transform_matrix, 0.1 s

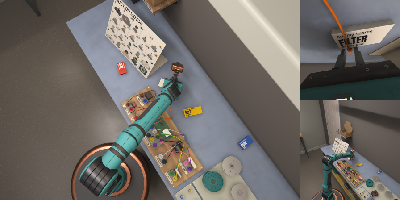R 816 5 22, 57 18 -80, -31 95 0, 25. Base. Camera 387 -119 1268, 19 14 -97, 56 -83 -1
matrix: -0.762 -0.306 0.571 0.816 -0.245 0.952 0.183 0.005 -0.600 0.000 -0.800 0.022; gripper: 0.025
base: 0.000 0.000 0.000

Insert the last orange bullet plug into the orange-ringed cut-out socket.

matrix: -0.762 -0.306 0.571 0.817 -0.245 0.952 0.183 0.004 -0.600 -0.001 -0.800 0.022; gripper: 0.000
